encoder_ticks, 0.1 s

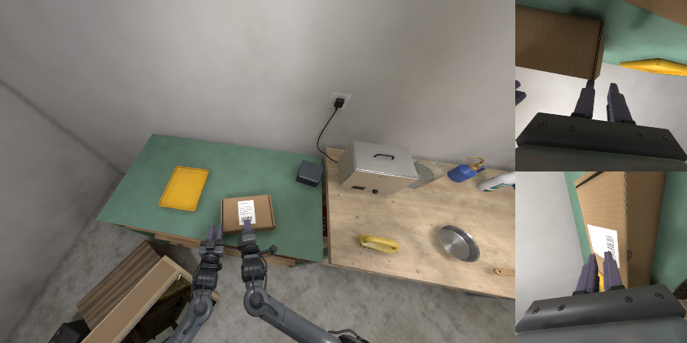R joints -10 1 -54 96 56 -24 -94, 422 5 117, 87 1 -50, -50 0 -87, 13. L joints -19 20 -35 101 28 -7 12, 434 142 93, 94 -14 -33, 14 99 -1, 24. Torso joints 696. Base. Camera 227 -10 874, 51 -8 -86, -15 -99 0
1936,2057,1432,3143,2680,1776,973,13,1828,2278,1645,3202,2370,1966,2187,24,696,0,0,2048

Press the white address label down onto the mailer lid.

1969,2043,1458,3122,2659,1747,979,13,1828,2276,1644,3198,2371,1960,2184,24,696,0,0,2048
